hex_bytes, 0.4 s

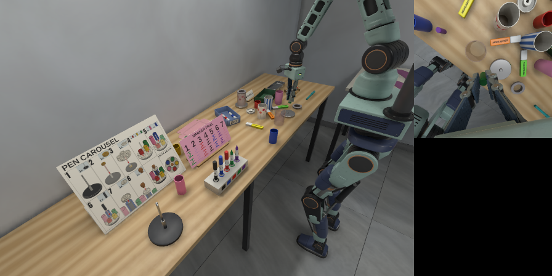R 426 573 1101, 1 100 1, -26 0 97, 16. Base. Camera 1491, -5 60 80, 100 8 0

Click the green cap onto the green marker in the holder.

BBC5C1600806803756FFF800800800
